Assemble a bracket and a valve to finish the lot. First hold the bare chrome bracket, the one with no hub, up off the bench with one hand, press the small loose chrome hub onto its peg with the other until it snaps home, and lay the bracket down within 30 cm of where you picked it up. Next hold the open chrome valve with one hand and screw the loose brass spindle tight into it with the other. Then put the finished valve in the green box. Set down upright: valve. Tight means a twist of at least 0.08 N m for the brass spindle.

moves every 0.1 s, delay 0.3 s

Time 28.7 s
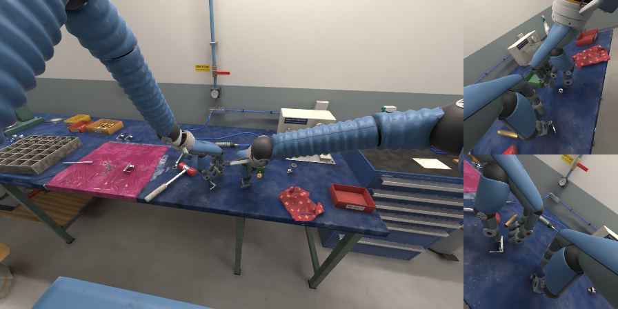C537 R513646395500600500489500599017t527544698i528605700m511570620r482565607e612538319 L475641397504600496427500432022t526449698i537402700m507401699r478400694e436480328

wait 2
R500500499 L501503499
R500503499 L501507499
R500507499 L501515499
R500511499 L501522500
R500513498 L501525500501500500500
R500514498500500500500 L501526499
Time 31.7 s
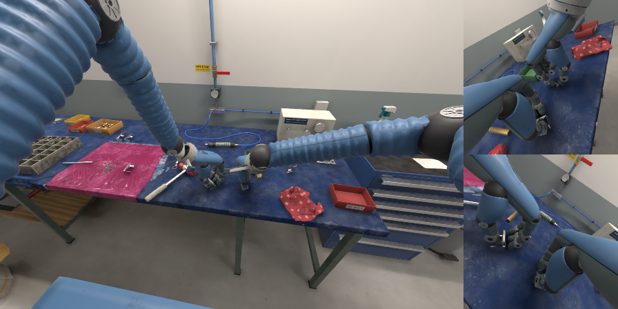C537 R513655395500600500489500599004t526554698i529597700m511570620r482565607e610542320 L476655398504600496427500432021t526448697i537402700m506402700r478400694e438491335

Rt502517495i502485495m500499495r500500495
Rm500500495r500500495
Rm500500495r500501495
Rm500500495r500501496 Lm501498500
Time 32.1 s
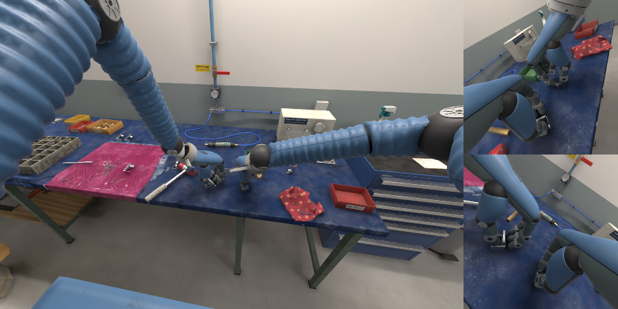C537 R513655395500600500489500599001t526555697i529595699m511570615r482565602e610542320 L476655398504600497427500432022t526449697i537402700m507402700r478400694e438491335

Rm500500495r500501496
Rm500500495r500501496 Lm501497500
Rm500500495r500501496 Lm500498501
L501499497t501498500i500502500m500500501
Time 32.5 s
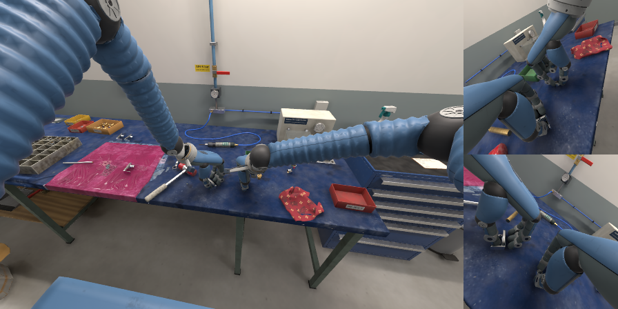C537 R513655395500600500490500599001t526555697i529595699m511570608r482566596e610542320 L475655398504600497427500432022t526449697i537402700m507401699r478400694e438491335

Rm500501497r500502498 Lt501494499i500503499m499502500
Lt501490497i500506498m500503499r500506500
Rm500502498r500502499 Lt502481495i500511497m500506498
Lt503475491i500514495m500508497r500505500
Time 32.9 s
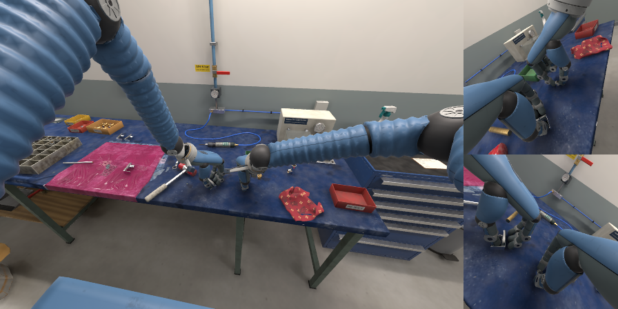C537 R513655395500600500489500599001t526555697i529595699m511570603r481567591e610542320 L476655398504600497427500432019t527447697i537403699m507401699r478400694e438491335

hold
Lt502481493i499514495m500506498r500506498
hold
Lt502481493i499515495
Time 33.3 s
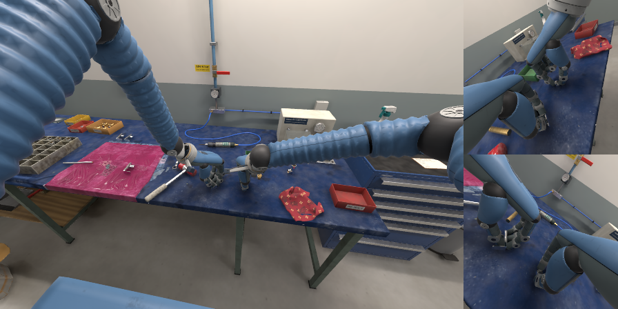C537 R513655395500600500489500599002t526555697i529595699m511572601r481569590e610542320 L476655398504600496427500432004t527436694i537408698m507406698r478405694e438491335

Lt502480493i500516495m501505499
hold
hold
Lt502478492i499517494m500506498
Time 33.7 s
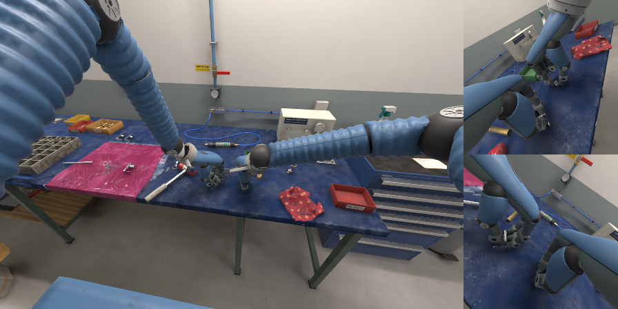C537 R513655395500600500489500599002t526555697i529595699m511572601r481569590e610542320 L476655398504600496427500432003t527437695i536408698m507408698r478409693e438491335

hold
hold
hold
Le489508506
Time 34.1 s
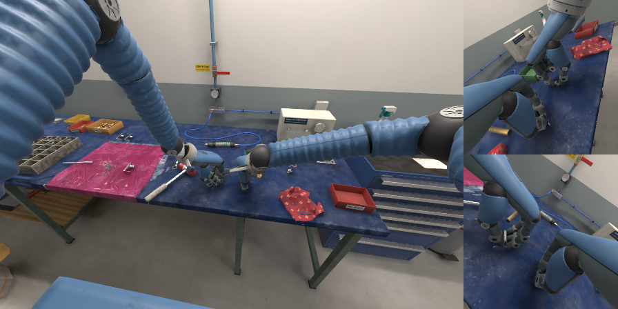C537 R513655395500600500489500599002t526555697i529595699m511572601r481569590e610542320 L476655398504600496427500432003t528437695i537408699m507408698r478409693e438491335

Le480508506
Le473509507
Le471510507
R500496498 L500498498
R501492498 L501496498e489506504
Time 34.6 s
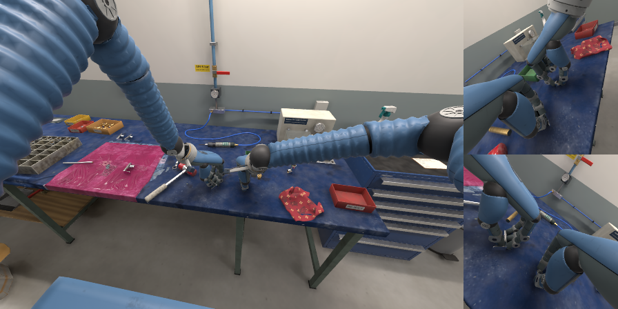C537 R513655395500600500489500599002t526555697i529595699m511572601r481569590e610542320 L475655398504600496427500432003t528437695i537408699m507408699r478409693e434491335

R501484498 L501491498e498502501
R501474499500501500500e502491499 L501485498e499497498
R501468499499503502500 L502479498e498492495
R501467498498506504500 L501474498500499500500
